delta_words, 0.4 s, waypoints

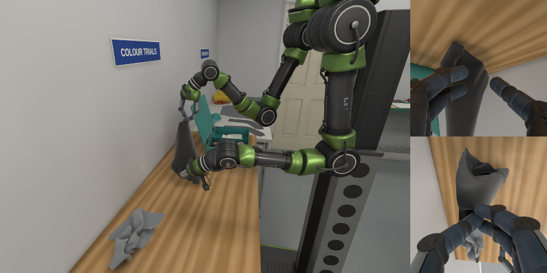R -82 297 934, -15 99 -2, 98 14 -17, 0, tips 0 -4 146, 12 4 146, -12 6 147. L -53 470 728, -26 70 67, -93 0 -36, 26, tips 0 22 146, 12 -21 147, -12 -21 147. Base. Camera 1494, 0 38 92, 100 0 0

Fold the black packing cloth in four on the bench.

R left 10 up 52 near 10 tipnear 1 ccw 4 tipleft 8 open 1t500523486i500483492m500482491 L left 6 up 14 away 14 tipaway 3 cw 1 tipleft 2 close 1t500500500i500500500m500500500 B500500500
